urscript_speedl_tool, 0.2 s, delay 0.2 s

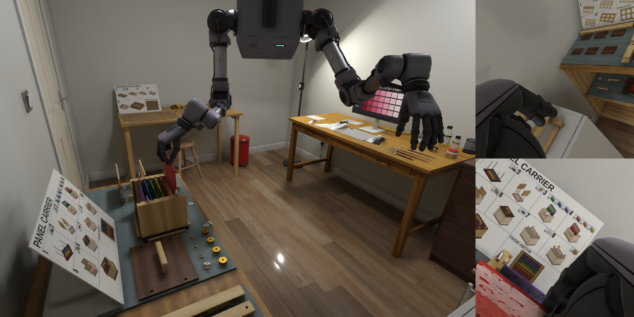R -254 405 917, -8 99 -7, -87 -11 -49, 0, tips 15 40 124, 21 54 125, 5 53 125, -12 42 56, -28 40 51. L 504 235 725, 0 100 0, 10 0 99, 96, tips 15 12 123, 26 -105 124, 5 -106 125, -16 -106 122, -40 -102 103. Base. Camera 669, 1 39 92, 100 -2 0

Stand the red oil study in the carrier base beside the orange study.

speedl(in_tool([-0.005, -0.032, 0.164, -0.38, -0.01, 0.00]), a=5) # right
rq_move(255) # right
set_thumb([0.000, 0.000, 0.000]) # right
set_index([0.000, 0.000, 0.000]) # right
set_middle([0.000, 0.000, 0.000]) # right
set_ring([0.000, 0.000, 0.000]) # right
set_little([0.000, 0.000, 0.000]) # right
speedl(in_tool([0.000, 0.000, 0.000, 0.00, 0.00, 0.00]), a=5) # left
rq_move(0) # left
set_thumb([0.000, 0.000, 0.000]) # left
set_index([0.000, 0.000, 0.000]) # left
set_middle([0.000, 0.000, 0.000]) # left
set_ring([0.000, 0.000, 0.000]) # left
set_little([0.000, 0.000, 0.000]) # left
set_base([0.000, 0.000, 0.00])
